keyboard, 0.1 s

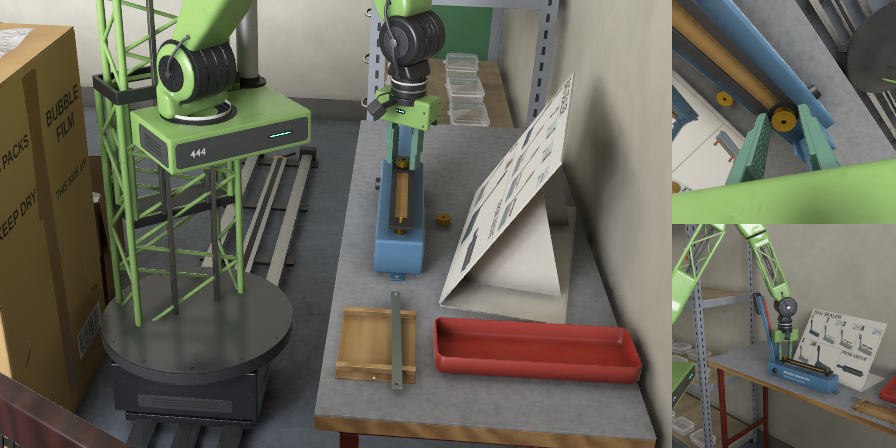R 141 674 1532, -1 100 0, -83 -1 55, 36. Base. Camera 757, 1 46 89, 100 -2 0

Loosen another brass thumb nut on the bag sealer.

> e9
